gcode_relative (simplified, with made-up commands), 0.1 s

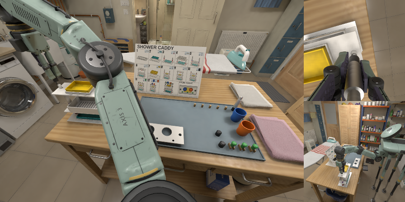R 607 478 254, 0 0 -100, 23 97 0, 17. Base. Head 8 42. Camera 238 12 493, 73 10 -68, 14 -99 0

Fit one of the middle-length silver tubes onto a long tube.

G91 G1 X-0.4 Y-1.0 Z-5.4 A0.0 B0.0 C0.0 S7.3
